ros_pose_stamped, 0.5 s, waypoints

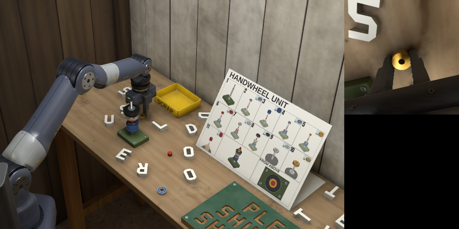R 552 -400 836, 0 0 -100, 62 -78 0, 27. Base. Camera -1140 -375 2153, 79 -6 -61, -8 -100 0
pose: {position: {x: 0.5524, y: -0.3998, z: 0.8361}, orientation: {x: -0.945, y: -0.328, z: -0.001, w: 0.001}}
gripper: {position: 0.0270}
base: {forward: 0.0000, left: 0.0000, turn_left: 0.000}

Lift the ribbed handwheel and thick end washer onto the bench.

pose: {position: {x: 0.5529, y: -0.3997, z: 0.8370}, orientation: {x: -0.944, y: -0.329, z: -0.001, w: 0.001}}
gripper: {position: 0.0448}
base: {forward: 0.0001, left: 0.0001, turn_left: 0.000}
